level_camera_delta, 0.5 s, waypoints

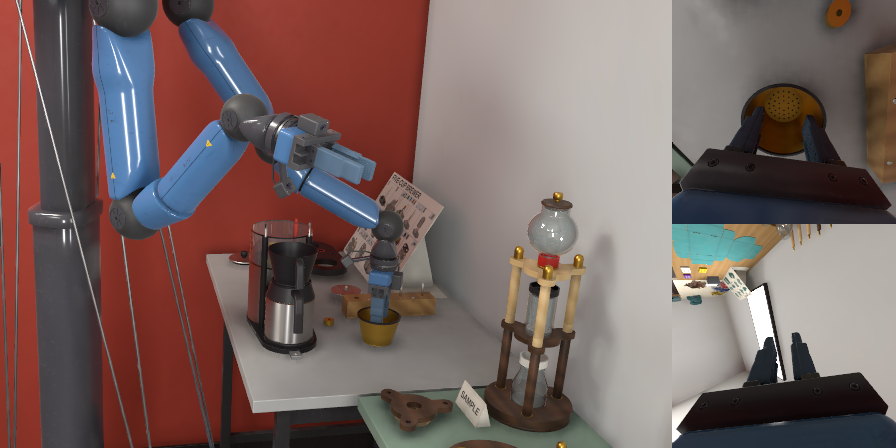R 50 236 1105, 81 21 -55, 56 0 83, 23. L 150 719 1733, 0 100 0, 25 0 97, 54. Base. Camera 781, 2 28 96, 100 -7 0

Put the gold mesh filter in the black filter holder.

R500500500500500500500 L500501499500500500521 B500500500
